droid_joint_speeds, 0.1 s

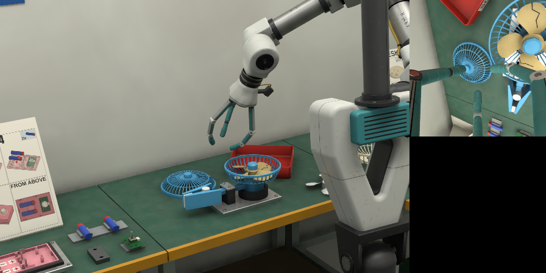R joints 140 13 -129 103 -72 41 101, 563 92 963, 39 22 -89, -87 41 -28, 50, tips 0 -30 199, 27 16 200, -28 16 200. Torso joints 265. Camera -1064 831 1624, 87 -36 -34, -40 -91 -4

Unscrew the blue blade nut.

[-0.16, 0.03, 0.08, -0.26, 0.61, 0.67, 0.90, 0.75, 0.000, 0.031, -0.010, -0.043, -0.026, -0.015, 0.039, -0.025, -0.015, 0.005]
